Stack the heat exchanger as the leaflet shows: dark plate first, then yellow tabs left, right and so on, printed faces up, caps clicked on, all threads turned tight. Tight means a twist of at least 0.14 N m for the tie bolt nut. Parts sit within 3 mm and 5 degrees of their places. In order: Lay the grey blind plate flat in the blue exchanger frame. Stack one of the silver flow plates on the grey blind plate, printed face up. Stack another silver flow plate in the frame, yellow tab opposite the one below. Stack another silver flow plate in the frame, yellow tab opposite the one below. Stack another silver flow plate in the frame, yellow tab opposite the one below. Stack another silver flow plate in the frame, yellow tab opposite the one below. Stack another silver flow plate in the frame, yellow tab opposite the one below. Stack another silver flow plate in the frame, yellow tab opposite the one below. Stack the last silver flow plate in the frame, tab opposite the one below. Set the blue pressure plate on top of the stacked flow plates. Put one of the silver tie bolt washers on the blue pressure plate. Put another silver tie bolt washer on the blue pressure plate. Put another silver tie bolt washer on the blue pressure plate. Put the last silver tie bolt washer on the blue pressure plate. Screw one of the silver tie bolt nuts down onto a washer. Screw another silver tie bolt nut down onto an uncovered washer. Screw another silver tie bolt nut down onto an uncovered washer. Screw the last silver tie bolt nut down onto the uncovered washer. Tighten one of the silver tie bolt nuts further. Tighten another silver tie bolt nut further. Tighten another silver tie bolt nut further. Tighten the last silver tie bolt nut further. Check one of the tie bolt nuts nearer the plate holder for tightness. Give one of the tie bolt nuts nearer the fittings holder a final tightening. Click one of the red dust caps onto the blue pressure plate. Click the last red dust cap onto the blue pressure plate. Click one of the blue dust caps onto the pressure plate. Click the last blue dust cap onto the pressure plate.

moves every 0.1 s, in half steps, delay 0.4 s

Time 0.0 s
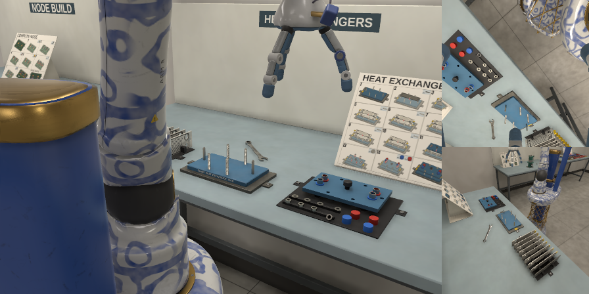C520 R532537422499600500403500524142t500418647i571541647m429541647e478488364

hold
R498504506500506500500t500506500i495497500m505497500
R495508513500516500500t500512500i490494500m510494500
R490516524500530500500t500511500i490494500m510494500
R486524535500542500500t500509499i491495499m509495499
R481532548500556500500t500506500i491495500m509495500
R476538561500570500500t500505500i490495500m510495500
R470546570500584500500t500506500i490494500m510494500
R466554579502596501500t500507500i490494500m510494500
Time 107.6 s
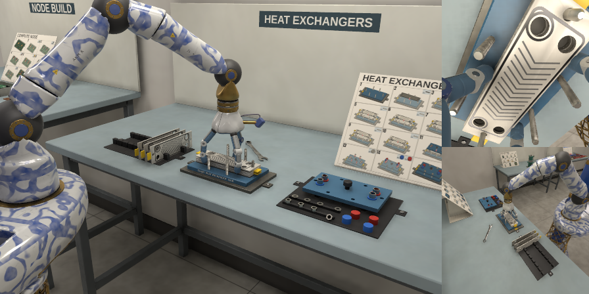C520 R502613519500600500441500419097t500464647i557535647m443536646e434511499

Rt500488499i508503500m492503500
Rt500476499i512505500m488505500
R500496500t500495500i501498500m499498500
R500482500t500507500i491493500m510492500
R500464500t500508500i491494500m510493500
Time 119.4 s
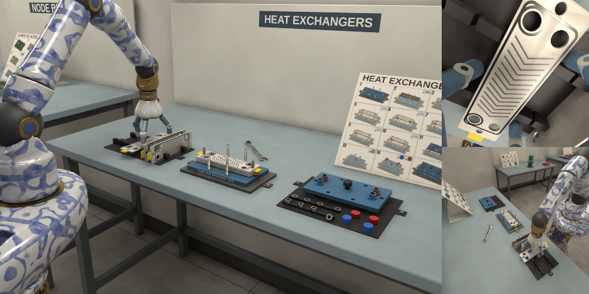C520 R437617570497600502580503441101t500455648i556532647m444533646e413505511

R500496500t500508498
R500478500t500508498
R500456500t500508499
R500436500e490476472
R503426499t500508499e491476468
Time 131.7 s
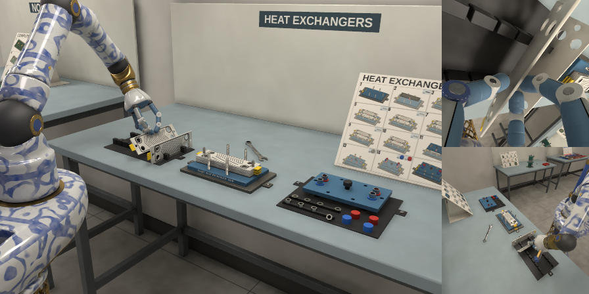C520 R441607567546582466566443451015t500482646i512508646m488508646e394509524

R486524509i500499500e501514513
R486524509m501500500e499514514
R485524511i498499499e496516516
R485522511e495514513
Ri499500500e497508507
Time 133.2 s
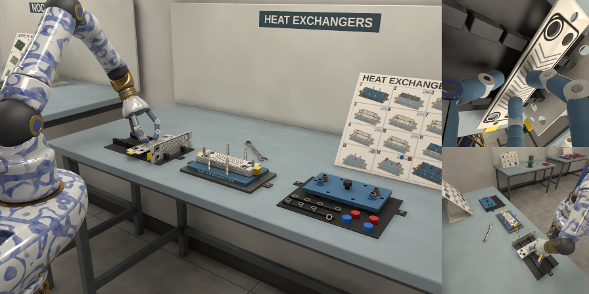C520 R437614570539587471570451448032t500475646i520512647m479512646e396512526

R520494488524502531500t500482500i517510500m483510500
R517498490521500528500t500484500i515509500m485509500
R514502491516500524500
R509514495511500515500
R503526497m498501500
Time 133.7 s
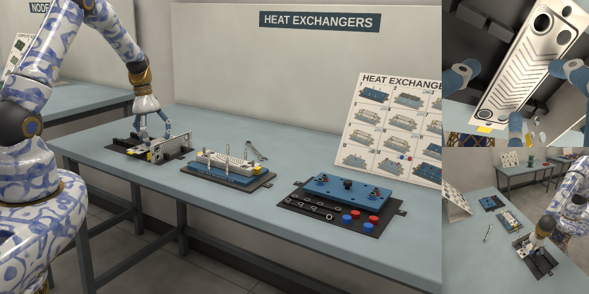C520 R441613567512599491580485441087t500448647i544525647m456525647e408504514

R500520500501500503500
hold
hold
hold
Rt500508501
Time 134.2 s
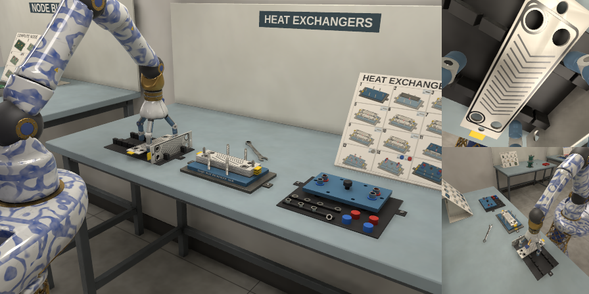C520 R443617566497600502581503441114t500435647i556533647m444533647e416504507

Rt500509501
Rt500509501
Rt500509501
Rt500509501
Rt500509500
Rt500509500
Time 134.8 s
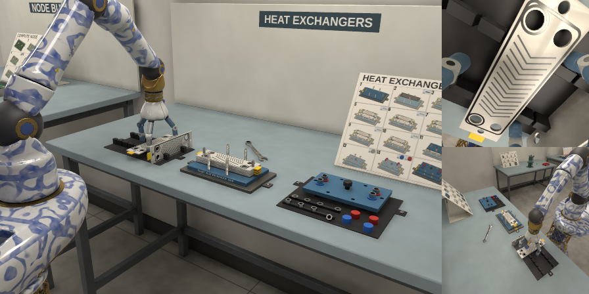C520 R443617566497600502580504441110t500441647i556533647m444533647e417504508

Rt500509500
Rt500509499
Rt500508499
Rt500506499
Rt500508499
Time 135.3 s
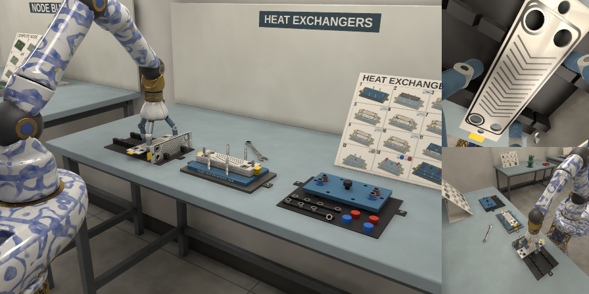C520 R443617566497600502580504441101t500454648i556533647m444533647e417504508

R500496500t500508499
R500478500t500509498
R500456500
R500434500t500506498
R503426499500502500500
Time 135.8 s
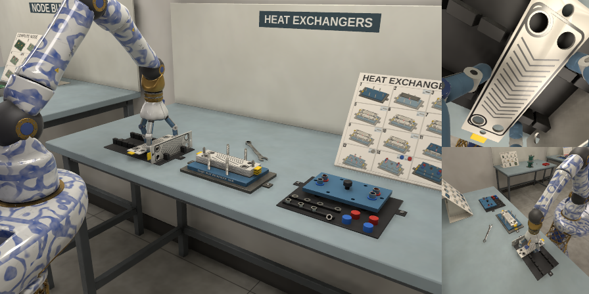C520 R443617566497600502580504441097t500462648i556534647m444534647e417504508

R512446492498510499500
R524474482497520501500
R538486470497532501500e509496482
R554484457498542499500
R570482444498556499500
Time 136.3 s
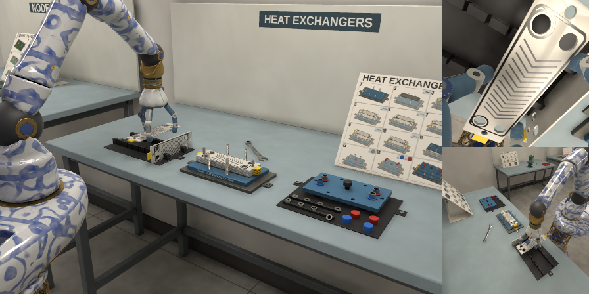C520 R443604566497600502580504440096t500465647i556536647m443536646e413500503

R582486436497566501500
R593492427496576500500
R599498423496580499500
R599500423496582499500
R597500422496580499500
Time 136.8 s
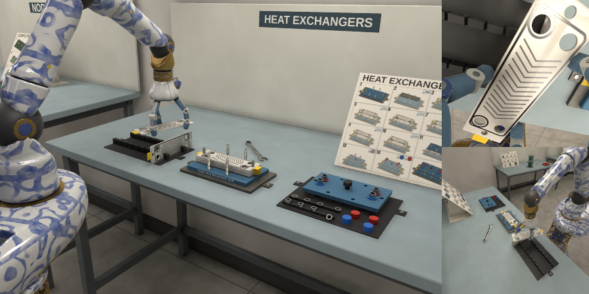C520 R454599556498600502556503417096t500465647i556536647m443536646e414498498

R592500427498574499500
R579500437499564497500e533514492
R566500449499552497500
R553500459499542497500
R541512467498528499500
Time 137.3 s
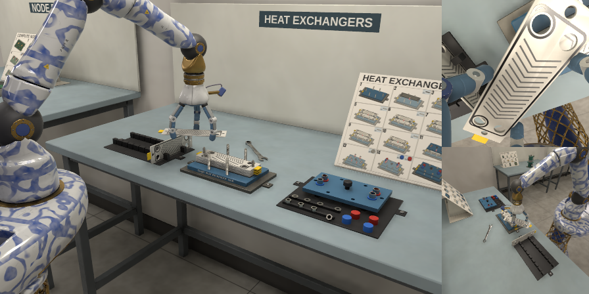C520 R480598536498600500485500401096t500465647i556536647m443536646e421500496

R535522471498516499500
R530528478
R525528480
R513518488
hold
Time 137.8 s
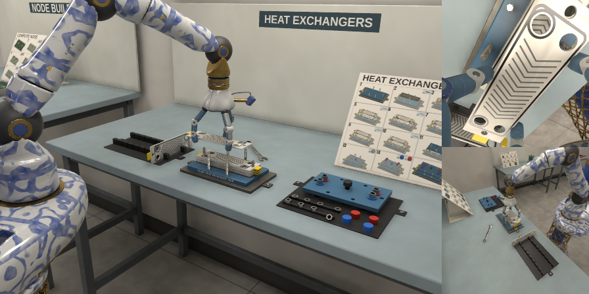C520 R497599523499600500443500418096t500465647i556536647m443536646e429504494

R500500500501500498500
hold
hold
R501506503
R503514503
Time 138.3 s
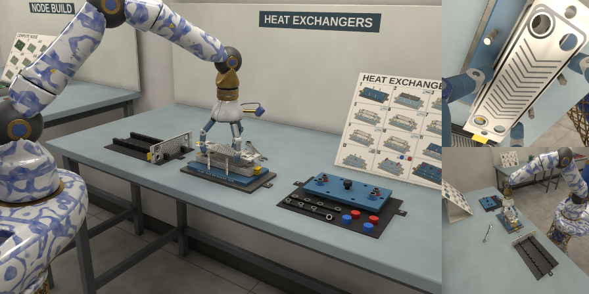C520 R502604518499600500441499419096t500465647i556536647m443536646e433507495

R503518503
R500516500
R498520499
R500524500
R500516500
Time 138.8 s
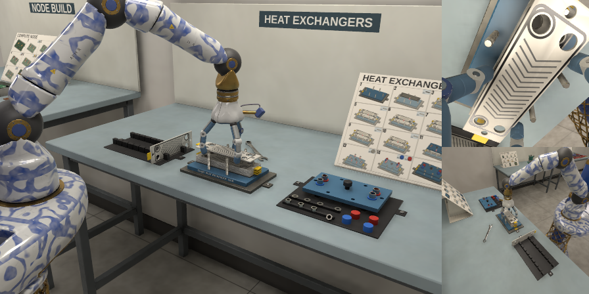C520 R502606519500600500441500419096t500465647i556536647m443536646e434508495

hold
hold
Rt500501500i500499500m500499500
R498500499t500501500i499500500m500501500
R499500497t500499500i501500500m499500500
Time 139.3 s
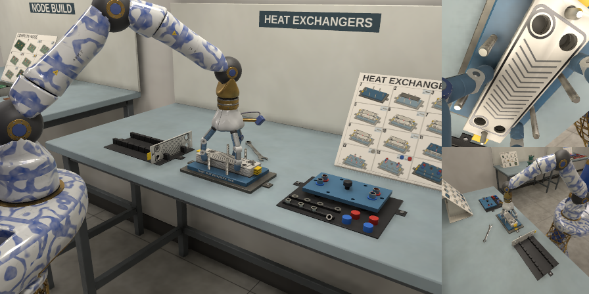C520 R502611519500600500441500419096t500466647i556536647m443536646e435510496

R499500497t500499500i502501500m498501500
Rt500498500i503501500m497501500
Rt500497500i503502500m497501500
Rt500487499i508503500m493503500
Rt500478499i512504500m488505500
R500496500t500499500i499496500m501497500
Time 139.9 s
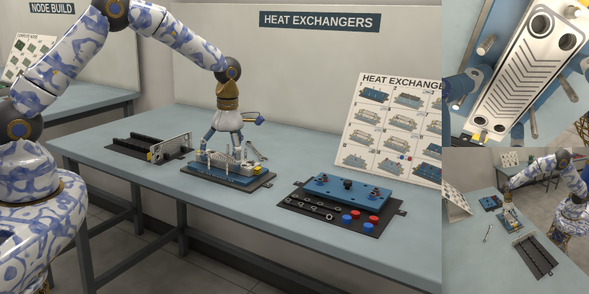C520 R502611519500600500441500419099t500464647i557536647m443536646e435510496

R500482500t500510500i491493500m510492500
R500466500t500506500i491494500m510493500
R500452500t500497499i492495499m508495499
R497444501t500491500i491494500m509494500
R491460507500492500500t500493500i491494500m510494500
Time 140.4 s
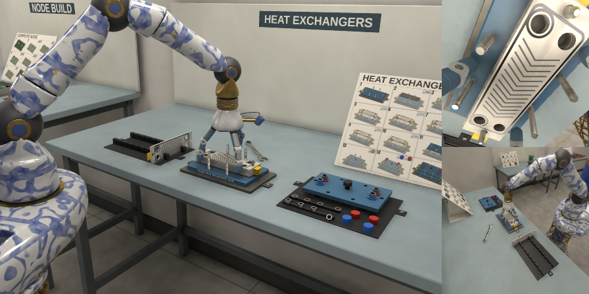C520 R502611519500600500441500419123t500447647i567540647m433540647e435510496

R481482514499480502500t500499500i490494500m511494500
R471492525499468502500t500504500i490495500m510494500
R461492534500458500500t500505500i490495500m510494500e481484494
R446492543500446500500t500506500i490494500m510494500e477482493
R437494550500436500500t500510500i490494500m510494500
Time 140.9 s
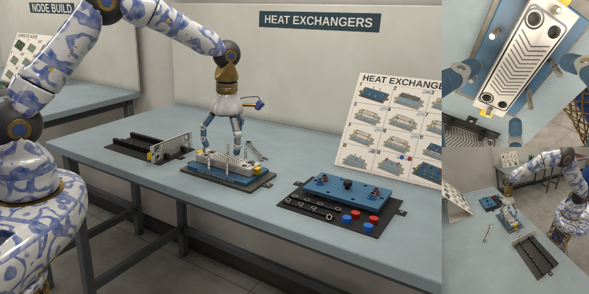C520 R501600519500600500442501418095t500449647i551529647m450529647e431506494

R424496560500422500500t500512500i490494500m510494500
R415500567500412500500t500512500i489494500m510494500
R414500569500412500500t500513500i489494500m510494500
R418500566500416500500t500513500i489494500m511494500
R427500559499424502500t500513500i489494500m511494500
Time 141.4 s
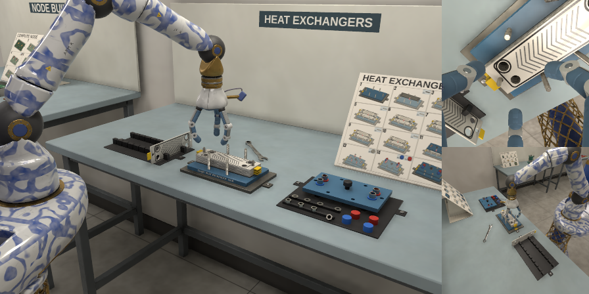C520 R491598527500600500476500403071t500455647i538522647m463521647e425501493

R437500550501434503500t500504499i496498499m503498499
R450502540501448503500t500508497i490494496m509495496
R461506532500460500500t500503500i497498500m502499500
R477520519500476500500t500504501i497498501m502499501
R488532508502488501500t500501501m501500502
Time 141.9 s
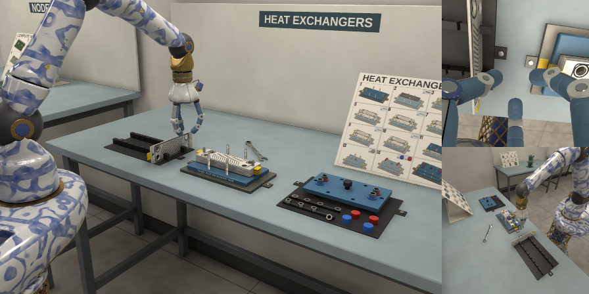C520 R468598546501600499557499418031t500477647i521512647m480512647e418498496

R497524503t500506497i492495496m508496496
Rt500501500i499499500m501499500
Rt500499501m500500501
Ri503502502
R500502500
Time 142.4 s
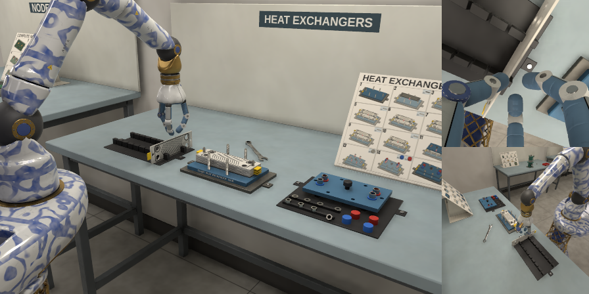C520 R459602554500600500581500441018t500484647i515509647m485509647e417499498

R498512499
R498524499e514508503
R500530500
R502528501
R498518499
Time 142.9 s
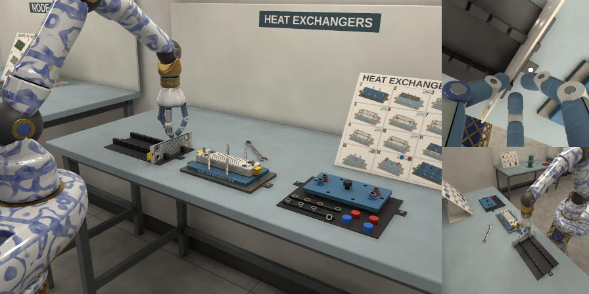C520 R459604554500600500581500441016t500484647i514508647m486508647e417499498

hold
hold
hold
Rt500504500i498499500m503498500
Rt500506500i496498500m505497500
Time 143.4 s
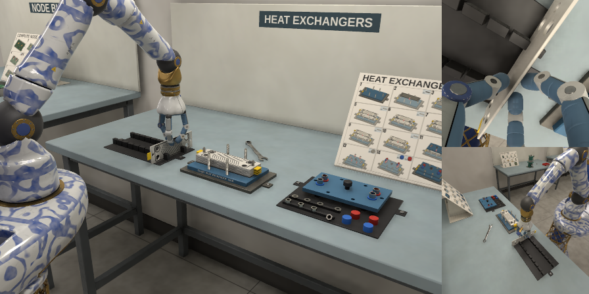C520 R459610554500600500581500441016t500484647i514508647m486508647e420501500

Rt500506500i496497500
Rt500506500i495497500m505497500
Rt500501500i495497500m505497500
Rt500500499i500500499m506496499
Rt500508496i494496496m507495495
Rt500517491i485490489m515490488
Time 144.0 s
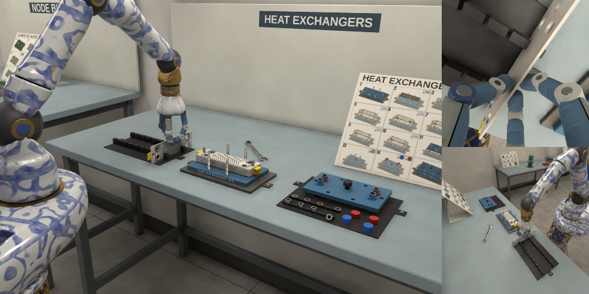C520 R459610554500600500581500441008t500489647i511506647m490506647e420501500

Rt500524486i476485482m522486481
Rt500524485i476484480m524484479
R502496501i477484481
R502486501m523484480
R501474498m523483480
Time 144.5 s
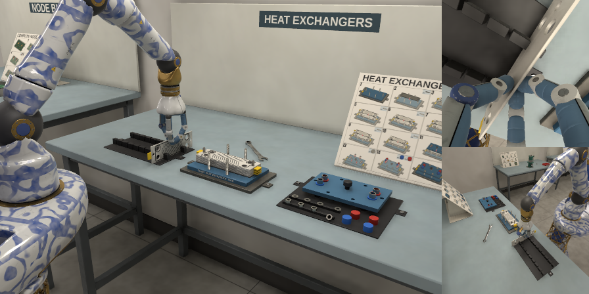C520 R459610554500600500581500441001t500490647i507505646m494505646e420501500

R501460498
R500456500498500499500
R493472506494500493500
R485494511488500487500i479484482m522483480
R476506516483500478500
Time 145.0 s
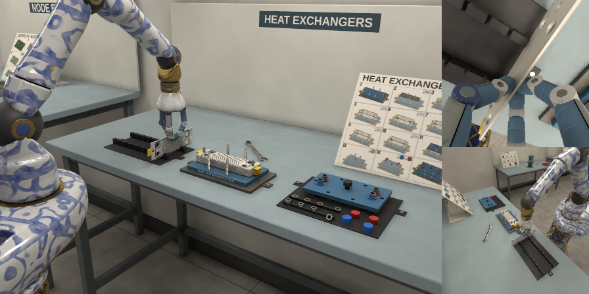C520 R459606554500600500581500441000t500491647i506505645m495505646e419500499

R470508521481500473500
R468508522479500472500
R470510521479500472500
R470510521479500470500
R470510521479500470500
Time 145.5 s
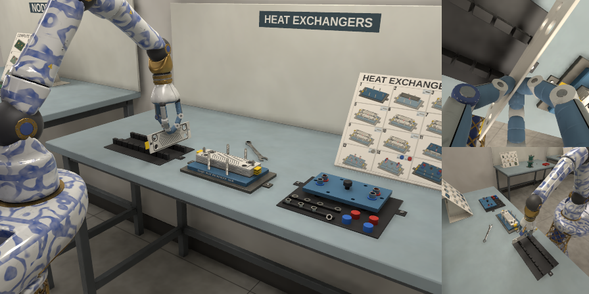C520 R456602556512599491580485441000t500491647i506505645m495504646e413499501

R473508519481500473500i479483482m521482480
R476508516482500476500e476528544
R482512512488500482500
R491516505493500491500
R497510501
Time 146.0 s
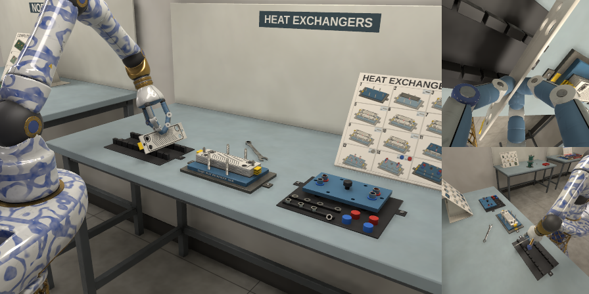C520 R449604561537589473571454447000t500491647i506504645m495504646e403503514

Rt500524485i480483483m521482481
Rt500524485i477486480m524485479
Rm524485480
R500500500t500518489i482489486m519488485
Rt500506497i494496496m507495496
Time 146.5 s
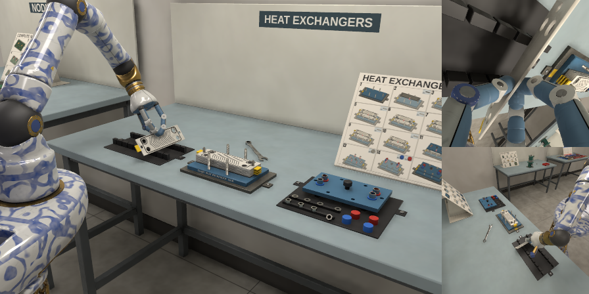C520 R446607563546582465566442451000t500491647i505504645m495504645e399508522

Rt500499500i501500500m499500500
Rt500499500i501500500
Rt500499500i501500500m498501500
Rt500499499i501501499m498501499
Rt500495499i505502500m495502500
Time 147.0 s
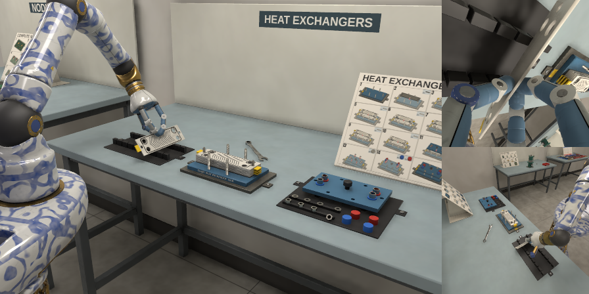C520 R446607563546582466566443451000t500490647i506505645m495505646e399508522

Rt500492499i508504501m492504501
hold
Rt500497500m495502501
R500502500m497501500
R495510502t500501500i501500500
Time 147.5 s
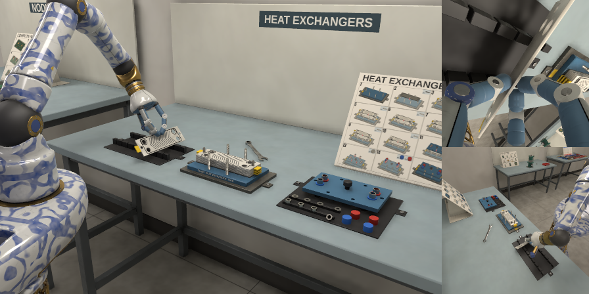C520 R446607563546582466566443451010t500485647i510507645m491507646e399508522

R489520506i501500500
R486526509
R485526511
R485522511
R486520509
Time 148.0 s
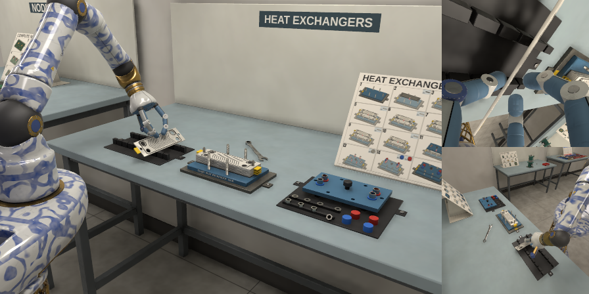C520 R445608564546582466566443451022t500480647i516509646m484510647e399509522

R491512505
hold
R500500500
hold
Rt500498500i503501500m497501500
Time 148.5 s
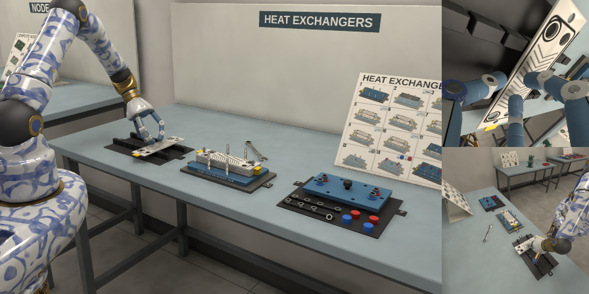C520 R442614566546582465566442451022t500481647i516510646m484510647e398512527

R505498498505500509500t500492500i508504500m492504500
R509496493512500518500t500487500i512507500m488507500
R515492489518500524500t500483500i515509500m485508500
R518492488523500529500t500483500i516509500m484509500
R518492488524500531500t500482500i516509500m484509500
R518492488523500533500t500482500i516509500m484510500
R520492488523500533500t500482500i516510500m484510500
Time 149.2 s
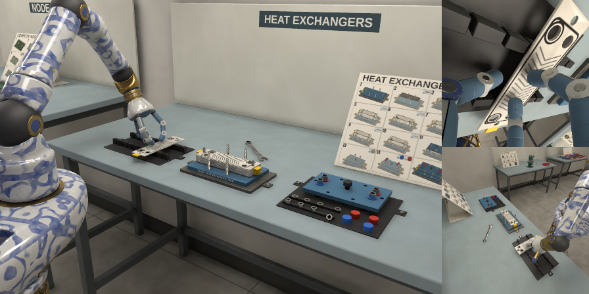C520 R442614566541586469569449449036t500473647i523513646m477513647e400511524

R520494487523500533500t500484500i515509500m485509500
R518498488522502530500
R514502491518502524500
R509514495509500514500
R503524497504500506500
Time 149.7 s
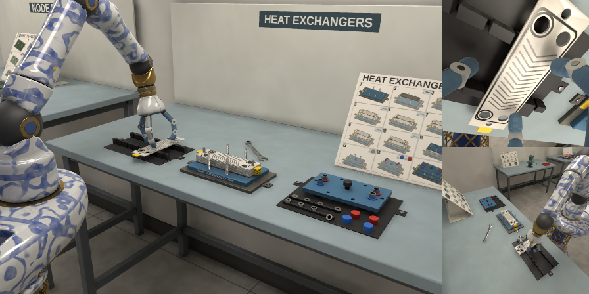C520 R445613563518597487579478442086t500448647i544525647m456525647e411503511

R500520500
hold
hold
hold
Rt500509501
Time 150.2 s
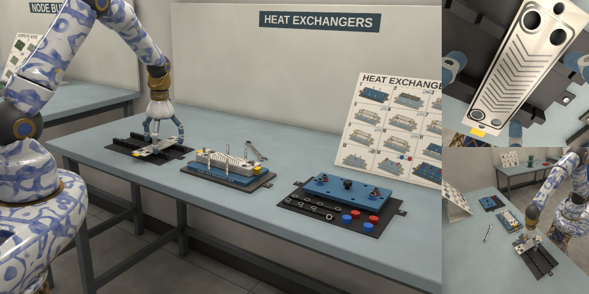C520 R448616562497600502580503440113t500435647i556532647m444533647e420504504

hold
Rt500509501
Rt500509501
Rt500509501
Rt500509500
Rt500509500
